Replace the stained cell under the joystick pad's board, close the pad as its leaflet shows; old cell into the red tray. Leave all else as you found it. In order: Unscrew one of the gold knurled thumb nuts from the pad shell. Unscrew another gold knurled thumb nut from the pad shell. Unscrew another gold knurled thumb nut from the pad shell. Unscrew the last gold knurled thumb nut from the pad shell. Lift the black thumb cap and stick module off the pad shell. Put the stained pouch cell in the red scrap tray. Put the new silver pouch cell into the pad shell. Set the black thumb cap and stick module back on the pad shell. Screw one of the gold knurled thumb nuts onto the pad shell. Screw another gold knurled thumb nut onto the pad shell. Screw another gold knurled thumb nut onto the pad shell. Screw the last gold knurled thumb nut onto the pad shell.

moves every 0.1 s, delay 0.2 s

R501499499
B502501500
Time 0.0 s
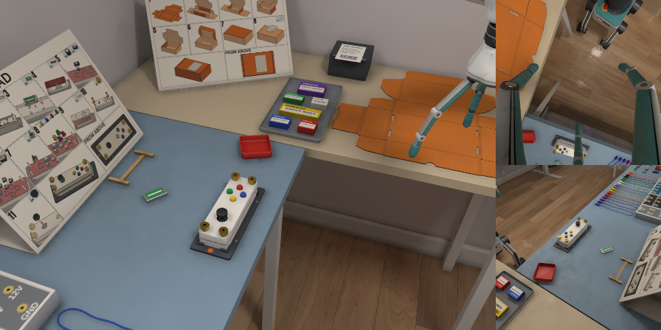C538 R599623418500600500459500409175t500404700i583548700m417548700e653587477

B508504500
B517507500
B526511500
B533515500
B541519500
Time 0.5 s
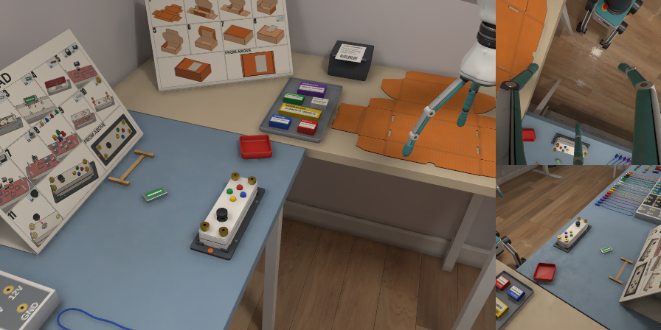C538 R592623418500600500459500409175t500404700i583548700m417548700e647587477

B548522500
R499499498 B554524500
B558526500
B563528500
B566529499
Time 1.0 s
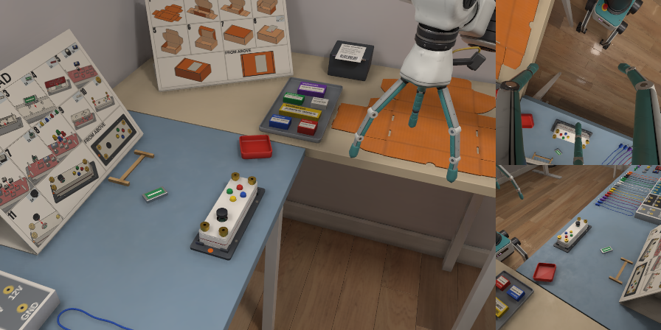C538 R565623417500600500459500409175t500404700i583548700m417548700e619587476

B567530499
B568530500
B567530500
B565529500
B562528500
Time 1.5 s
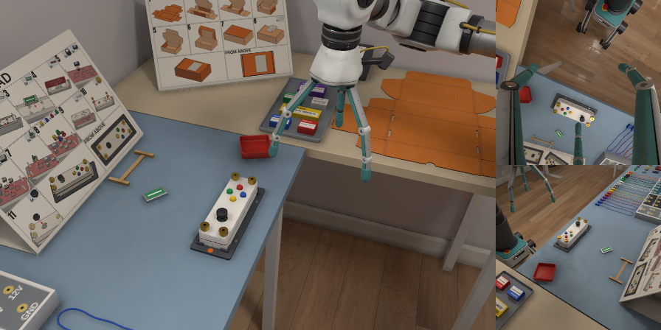C538 R527623418500600500459500409175t500404700i583548700m417548700e582587477

B559527500
B554524500
B547521500
B540518500
B533515500
